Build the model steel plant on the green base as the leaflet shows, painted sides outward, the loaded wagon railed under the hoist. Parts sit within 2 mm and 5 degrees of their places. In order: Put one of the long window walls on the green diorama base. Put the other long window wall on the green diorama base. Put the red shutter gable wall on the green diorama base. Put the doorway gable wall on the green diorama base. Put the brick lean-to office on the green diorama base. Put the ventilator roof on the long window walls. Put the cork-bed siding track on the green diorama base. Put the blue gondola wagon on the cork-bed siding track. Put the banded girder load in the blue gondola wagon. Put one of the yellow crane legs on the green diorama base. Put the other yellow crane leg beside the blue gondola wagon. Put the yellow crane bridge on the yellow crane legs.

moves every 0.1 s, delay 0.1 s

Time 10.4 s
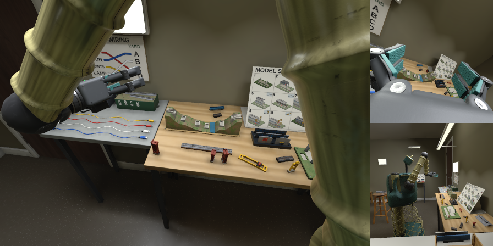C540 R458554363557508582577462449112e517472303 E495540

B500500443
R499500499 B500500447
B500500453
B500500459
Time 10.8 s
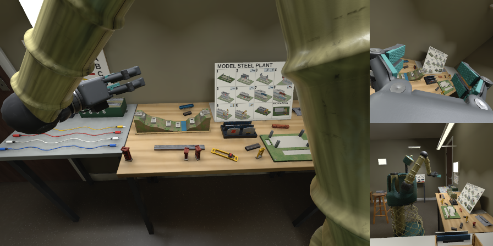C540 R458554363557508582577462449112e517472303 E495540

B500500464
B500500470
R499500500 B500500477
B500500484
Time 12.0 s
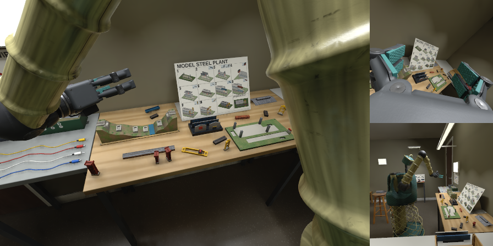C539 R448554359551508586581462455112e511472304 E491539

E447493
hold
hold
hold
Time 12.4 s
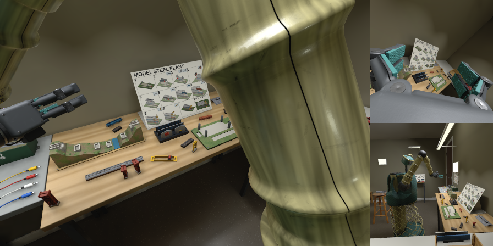C538 R422554345532508594588462473112e495473305 E478538

R501500500
hold
hold
R500500501500501500460
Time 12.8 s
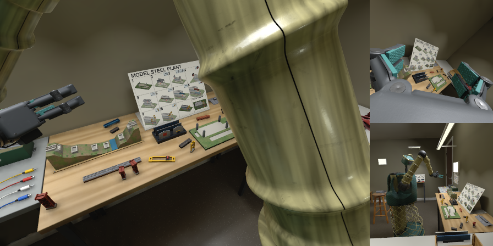C538 R421555345531508595589462474112e494472305 E478538

R504501506499503501460
R510504513498505503460e504497497
R517506522497507505460e505494494
R521507527496510506460e509498507
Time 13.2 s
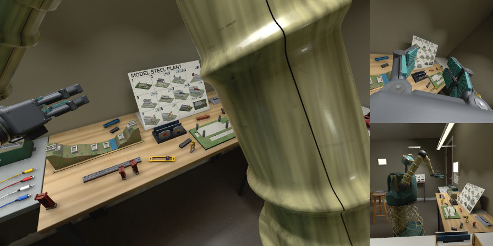C538 R424556349536510593588464469062e495472304 E478538

R524509533495512507462
R527513538494513508500e513503517
R529514538495513509500e510500508
R528513534496513509500e512503515
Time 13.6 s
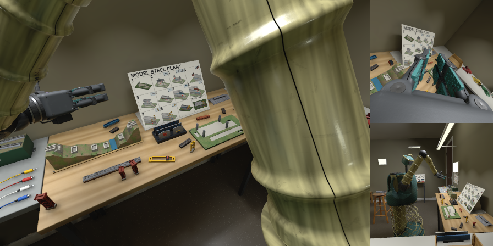C538 R435561364551522583585471456020e499472309 E478538

R527514535496513509500
R527517538496513510500
R527518538496512510500
R526518535497511509500
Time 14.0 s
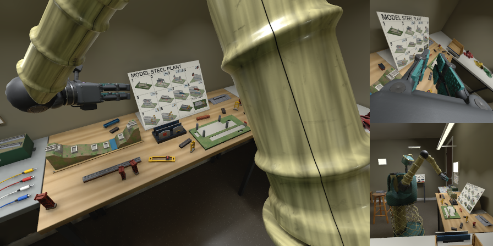C538 R447568381562535570578480440020e506475319 E478538

R526519534498511509500
R526521534498511509500
R525523534498511509500
R524524533498510509500
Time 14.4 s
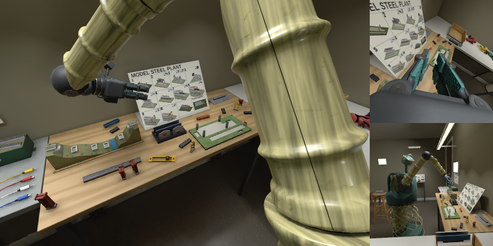C538 R459577396568547557568487428020e514481332 E478538

R523525533499510509500
R523527532500509509500
R522530530500509508500
R520531527500508508500
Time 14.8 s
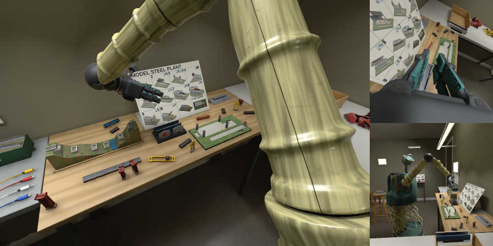C538 R469589411569557545558495418020e522489344 E478538

R516530521500506506500
R511525515500504505500e509516517
R506518509501502503500e506512512
R503513504
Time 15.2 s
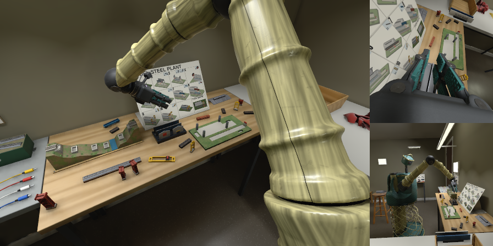C538 R476601420568563538550499413020e527497353 E478538

R501508501
R500503500500500500500
hold
hold
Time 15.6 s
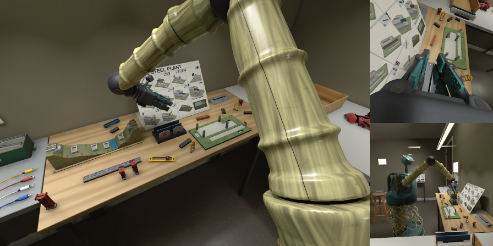C538 R476604421567563539550500413020e527499355 E478538

hold
R499509499
R499518499
R500526500
R500529500
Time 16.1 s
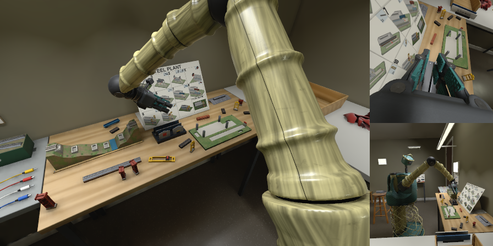C538 R476608421568563538550500413020e526501356 E478538

R500531499
R499531499
R499528499
R500522500
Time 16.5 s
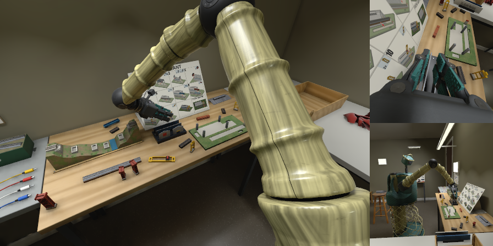C538 R476622420568563538550500413020e522508360 E478538

R501515500
R500509500
R499504499
hold
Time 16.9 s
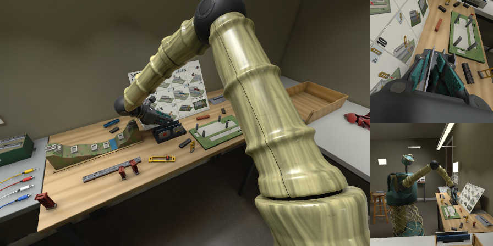C538 R476629421568563539550500413020e520513363 E478538

R500500500
hold
hold
hold
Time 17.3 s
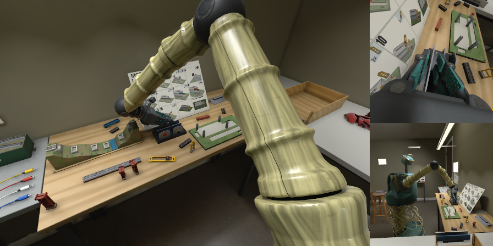C538 R476630421567563539550500413020e520513363 E478538

R500500499500500500480
hold
hold
hold
hold
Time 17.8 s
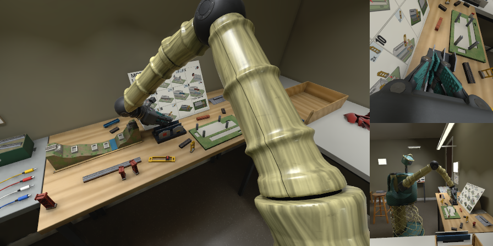C538 R476630420567563539550500413002e520513363 E478538

hold
R500495500
R500487500
R503478499
R509471498
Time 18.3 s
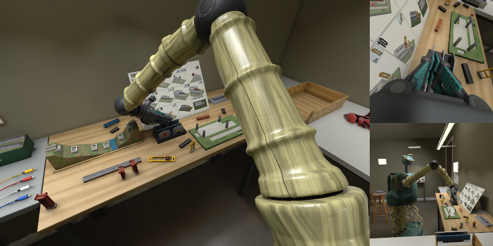C538 R476627420567563539550500413002e520511362 E478538

R520471498
R533475497
R541481496499501500500
R544486495
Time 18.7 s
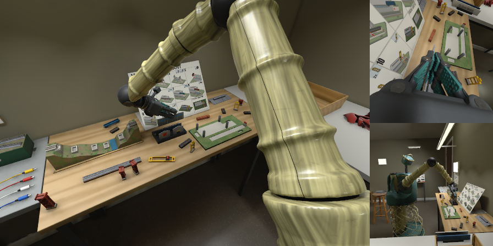C538 R485615420567563539550500413002e531502358 E478538

R545490495
R546492495e540489493
R547494495e541491493
R547497495
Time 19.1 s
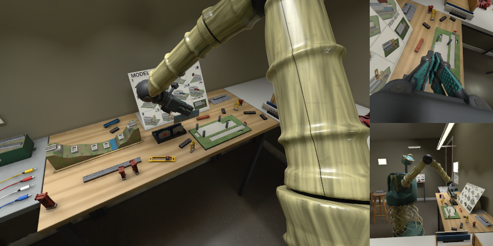C538 R505610418567564538550500413002e549495355 E478538

R546499495
R546501495
R542504495
R535506496
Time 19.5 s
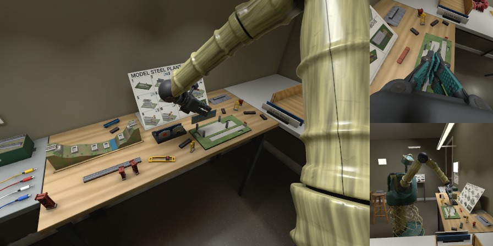C538 R526610416567563538550500413002e566493351 E478538

R525508497
R515508498
R508507499
R503505500
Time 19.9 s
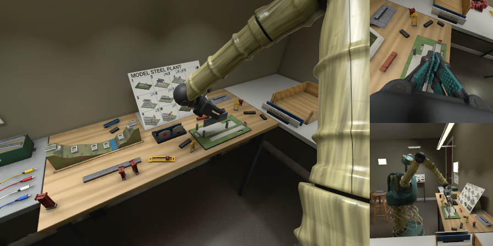C538 R538613415567563538549499413002e574493349 E478538

R501503500
hold
hold
hold
hold
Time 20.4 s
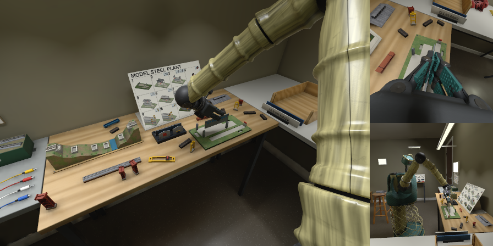C538 R539615415568563538549499413002e575494350 E478538

hold
R499500500500500501500
R500501500499500502500
R501502500499500502500
R501503500499500502500
R500503500
